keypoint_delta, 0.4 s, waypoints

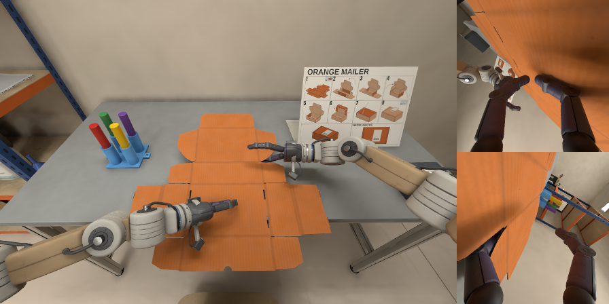R 88 440 435, -96 19 20, -25 -89 -37, 80, tips 0 -49 145, 0 48 147. L 4 489 275, 73 47 50, -66 68 33, 7, tips 0 11 145, 0 -13 147. Base. Head 0 45. Camera 1299, 0 71 71, 100 0 0

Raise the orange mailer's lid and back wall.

R505500486491475507502508465t500502501i500500500 L503516500496503502502497499t500503501i500499500 B500500500
